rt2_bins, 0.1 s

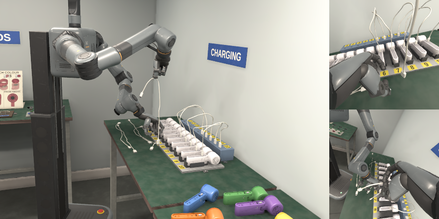R 493 -185 396, -18 -5 -98, 4 100 -6, 0, tips 18 46 107, 25 58 109, 6 45 64, -14 42 56. L 495 -104 83, 21 -36 -91, -84 -55 2, 16, tips 17 -24 108, 26 -68 109, 6 -44 75, -13 -40 67. Base. Camera 601 -1619 627, -4 97 -25, 100 5 5

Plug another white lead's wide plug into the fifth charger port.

0 128 127 128 128 128 134 255 128 128 128 128 128 128 128 128 128 128 128 128 132 126 125 129 130 114 213 128 128 128 128 128 128 128 128 128 128 128 128 128 128 128
